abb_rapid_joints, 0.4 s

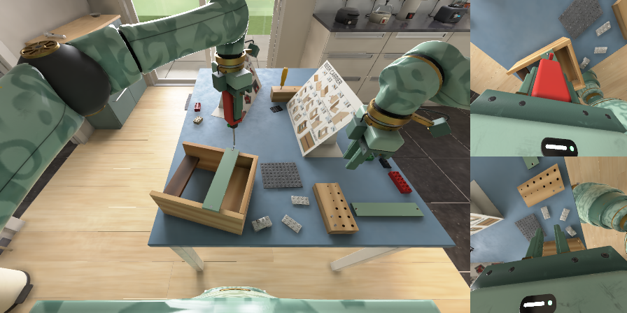R joints 109 63 -102 120 -118 106 -56, 398 -286 294, 0 0 -100, -98 19 0, 22. L joints 101 3 -88 57 132 -114 37, 553 6 331, 1 -3 -100, -82 -57 1, 42. Torso joints 380. Base. Head 0 50. Camera 124 -1 632, 64 0 -76, 0 -100 0
T_ROB_R: MoveAbsJ [108.7,62.8,-102.1,119.5,-118.1,105.8,-56.4], vmax, fine, tool0;
T_ROB_R: g_MoveTo 22.4;
T_ROB_L: MoveAbsJ [100.7,2.7,-88.2,56.6,131.9,-114.3,36.5], vmax, fine, tool0;
T_ROB_L: g_MoveTo 41.8;
Set_torso [379.7];
Set_base [0.0,0.0,0.0];
Set_head [-0.1,50.1];

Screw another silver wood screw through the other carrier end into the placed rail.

T_ROB_R: MoveAbsJ [108.9,62.8,-102.0,119.5,-118.0,106.0,-56.6], vmax, fine, tool0;
T_ROB_L: MoveAbsJ [100.9,2.7,-88.1,56.7,131.9,-114.4,36.7], vmax, fine, tool0;
T_ROB_L: g_MoveTo 31.8;
Set_torso [378.5];
Set_base [-0.1,0.0,0.0];
